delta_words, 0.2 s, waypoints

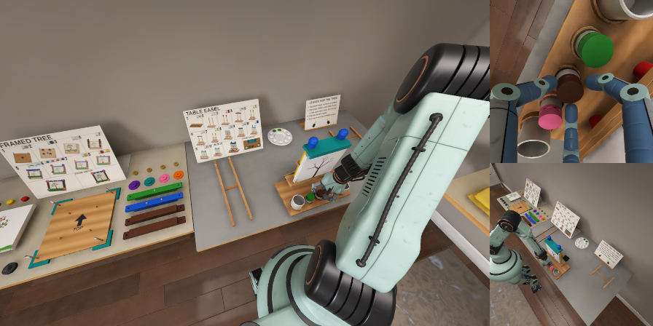R 366 703 362, -8 99 10, -33 -12 94, 41, tips 0 -28 147, 24 14 146, -25 14 147. Base. Head -17 53. Camera 1562, 0 79 61, 100 0 0

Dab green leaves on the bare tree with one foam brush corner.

R up 29 tipaway 0t500500500i500500500m499500500 B500500500 E500500
